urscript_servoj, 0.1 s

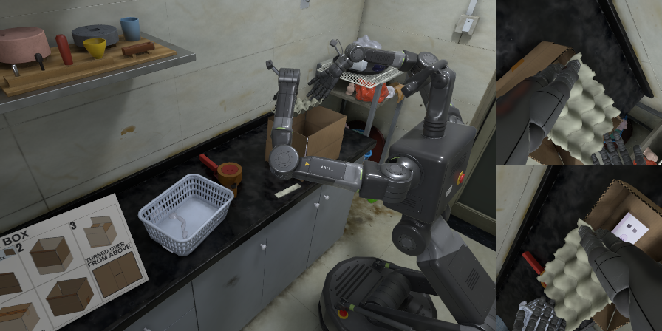R joints 133 40 -104 89 122 -55 134, 587 -54 370, 20 95 -23, 37 -29 -88, 30, tips 55 104 74, 27 143 96, 4 154 101, -18 145 96, -40 123 85. L joints 99 34 -52 89 91 -83 142, 587 55 369, 20 -95 -23, -36 -28 89, 30, tips 56 -104 74, 27 -143 97, 4 -154 101, -18 -146 95, -40 -123 85. Torso joints 183. Base. Camera -186 1074 934, 57 -56 -60, -69 -72 2
servoj([2.3192, 0.6953, -1.8108, 1.5610, 2.1373, -0.9516, 2.3383]) # right
rq_move(175) # right
set_thumb([0.055, 0.104, 0.074]) # right
set_index([0.027, 0.143, 0.096]) # right
set_middle([0.004, 0.154, 0.101]) # right
set_ring([-0.018, 0.145, 0.096]) # right
set_little([-0.040, 0.123, 0.085]) # right
servoj([1.7247, 0.5926, -0.9050, 1.5548, 1.5827, -1.4530, 2.4852]) # left
rq_move(175) # left
set_thumb([0.056, -0.104, 0.074]) # left
set_index([0.027, -0.143, 0.097]) # left
set_middle([0.004, -0.154, 0.101]) # left
set_ring([-0.018, -0.146, 0.095]) # left
set_little([-0.040, -0.123, 0.085]) # left
set_torso([0.183])
set_base([0.000, 0.000, 0.0000])

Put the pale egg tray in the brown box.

servoj([2.3173, 0.6988, -1.8097, 1.5640, 2.1387, -0.9460, 2.3381]) # right
rq_move(178) # right
set_middle([0.004, 0.153, 0.102]) # right
set_ring([-0.018, 0.145, 0.093]) # right
set_little([-0.040, 0.122, 0.085]) # right
servoj([1.7226, 0.5923, -0.9034, 1.5564, 1.5843, -1.4489, 2.4863]) # left
rq_move(180) # left
set_middle([0.003, -0.151, 0.104]) # left
set_ring([-0.018, -0.145, 0.097]) # left
set_base([-0.002, -0.011, -0.0010])
